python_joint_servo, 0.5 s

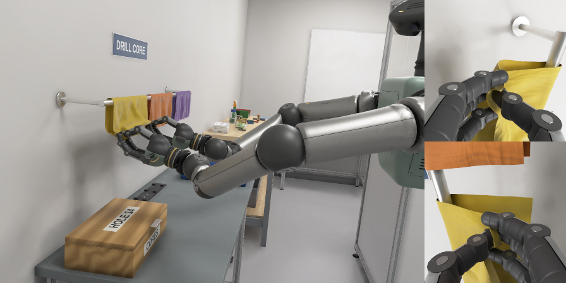R joints 80 22 -115 69 50 -41 -102, 856 -101 351, 96 11 26, 26 3 -97, 0, tips 0 -6 144, 23 -5 144, 0 8 149, -23 -4 143. L joints 79 21 -115 68 52 -44 -104, 856 110 343, 96 -5 26, -26 1 97, 0, tips 0 5 144, 23 4 144, 0 -11 149, -23 1 144. Torso joints 785. Base. Camera 378 1094 534, 21 -96 -17, -97 -23 7
right.servo_j([1.392, 0.390, -2.008, 1.200, 0.869, -0.718, -1.787])
right.gripper.move(0.000)
right.move_thumb(0.000, -0.006, 0.144)
right.move_index(0.023, -0.005, 0.144)
right.move_middle(0.000, 0.008, 0.149)
right.move_ring(-0.023, -0.004, 0.143)
left.servo_j([1.371, 0.375, -2.007, 1.178, 0.900, -0.761, -1.817])
left.gripper.move(0.000)
left.move_thumb(0.000, 0.005, 0.144)
left.move_index(0.023, 0.004, 0.144)
left.move_middle(0.000, -0.011, 0.149)
left.move_ring(-0.023, 0.001, 0.144)
torso.move(0.785)
base.move(0.000, 0.000, 0.000)

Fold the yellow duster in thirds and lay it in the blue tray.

right.servo_j([1.390, 0.386, -2.007, 1.193, 0.867, -0.716, -1.785])
right.move_thumb(0.000, 0.005, 0.138)
right.move_index(0.023, -0.006, 0.143)
right.move_middle(0.000, -0.007, 0.143)
left.servo_j([1.371, 0.375, -2.008, 1.178, 0.900, -0.760, -1.816])
left.move_thumb(0.000, -0.006, 0.139)
left.move_index(0.023, 0.005, 0.144)
left.move_middle(0.000, 0.003, 0.144)
left.move_ring(-0.023, 0.002, 0.144)
